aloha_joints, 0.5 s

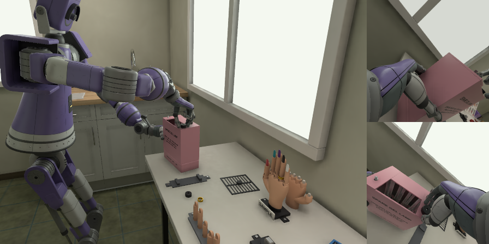R joints 93 36 -95 101 51 -59 57, 517 -56 236, 0 -1 -100, 94 34 -1, 28, tips 14 25 124, 24 69 125, 6 66 125, -10 43 56. L joints 38 41 -71 74 56 32 81, 493 108 113, 32 -94 -9, -95 -32 0, 96, tips 15 15 122, 21 -105 124, 4 -98 126, -13 -99 122. Torso joints 525. Base. Camera 348 -1075 607, 16 93 -33, 99 -16 0
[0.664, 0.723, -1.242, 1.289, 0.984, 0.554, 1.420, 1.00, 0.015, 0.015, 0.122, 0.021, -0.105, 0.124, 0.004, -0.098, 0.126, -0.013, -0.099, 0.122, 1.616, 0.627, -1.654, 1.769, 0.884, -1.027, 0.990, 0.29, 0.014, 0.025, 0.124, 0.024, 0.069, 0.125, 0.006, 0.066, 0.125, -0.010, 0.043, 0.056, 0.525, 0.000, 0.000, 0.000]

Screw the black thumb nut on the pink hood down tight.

[0.668, 0.724, -1.249, 1.286, 0.979, 0.553, 1.429, 0.90, 0.014, -0.007, 0.126, 0.021, -0.084, 0.129, 0.004, -0.088, 0.125, -0.013, -0.095, 0.123, 1.616, 0.637, -1.628, 1.489, 1.699, -0.808, -0.388, 0.31, 0.015, 0.024, 0.124, 0.024, 0.069, 0.125, 0.006, 0.068, 0.125, -0.010, 0.041, 0.065, 0.525, 0.000, 0.000, 0.000]
